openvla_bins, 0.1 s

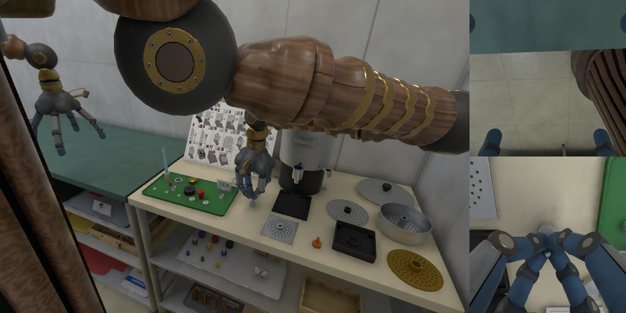R 63 128 816, -2 88 47, -37 -44 82, 5, tips 0 -12 179, 12 0 179, 0 13 180, -13 0 179. L -620 -68 873, -2 88 47, 94 -14 31, 195, tips 0 110 179, 110 0 179, 0 -110 179, -110 0 179. Base. Camera 548, 2 -89 -46

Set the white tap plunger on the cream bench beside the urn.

128 128 128 128 128 128 14 128 125 128 132 128 128 128 131 128 125 128 128 128 128 128 128 128 128 255 128 128 128 128 128 128 128 128 128 128 128 128 128 128 128
